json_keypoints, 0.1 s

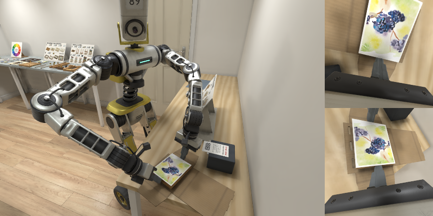R 452 -297 33, 38 52 -76, 90 0 45, 0. L 460 -123 31, -9 -18 -98, -100 -1 10, 0. Base. Camera 751 -633 606, -56 68 -48, 77 63 0
{"right": {"points": [406.4, -359.7, 125.0, 442.9, -296.9, 29.0, 460.8, -296.9, 37.9]}, "left": {"points": [471.5, -101.9, 148.4, 450.3, -123.1, 31.8, 470.2, -122.8, 29.9]}, "base": [0.0, 0.0, 0.000]}

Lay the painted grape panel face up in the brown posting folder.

{"right": {"points": [409.0, -348.9, 118.5, 442.8, -282.5, 23.9, 460.7, -282.0, 32.7]}, "left": {"points": [465.4, -105.5, 143.0, 444.1, -132.9, 27.8, 464.0, -132.4, 25.7]}}
